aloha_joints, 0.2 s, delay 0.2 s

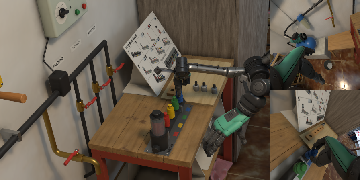R joints 35 12 -11 81 -22 -111 89, 535 -340 856, 2 0 -100, -5 -100 0, 22, tips 15 28 124, 24 65 125, 6 65 125, -10 43 56, -22 42 51. L joints 54 86 -36 132 67 -81 55, 428 305 1075, 0 0 -100, -99 -17 0, 96, tips 15 12 123, 21 -106 124, 4 -106 125, -13 -107 122, -28 -104 102. Torso joints 285. Base. Camera 594 1346 1970, 7 -84 -54, -99 -1 -11
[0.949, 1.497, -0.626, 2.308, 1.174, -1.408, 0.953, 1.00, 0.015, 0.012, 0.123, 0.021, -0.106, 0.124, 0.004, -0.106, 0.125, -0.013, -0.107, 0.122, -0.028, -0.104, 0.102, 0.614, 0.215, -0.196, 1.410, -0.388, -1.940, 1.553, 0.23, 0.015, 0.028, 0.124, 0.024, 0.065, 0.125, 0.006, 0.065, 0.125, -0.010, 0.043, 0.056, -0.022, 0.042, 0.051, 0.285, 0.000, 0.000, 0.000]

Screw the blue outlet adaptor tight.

[0.950, 1.497, -0.625, 2.309, 1.174, -1.409, 0.953, 1.00, 0.015, 0.012, 0.123, 0.021, -0.106, 0.124, 0.004, -0.106, 0.125, -0.013, -0.107, 0.122, -0.028, -0.104, 0.102, 0.549, 0.269, -0.207, 1.516, -0.318, -1.859, 1.404, 0.29, 0.015, 0.025, 0.124, 0.024, 0.068, 0.126, 0.006, 0.069, 0.125, -0.010, 0.044, 0.055, -0.021, 0.041, 0.051, 0.284, 0.000, 0.000, 0.000]
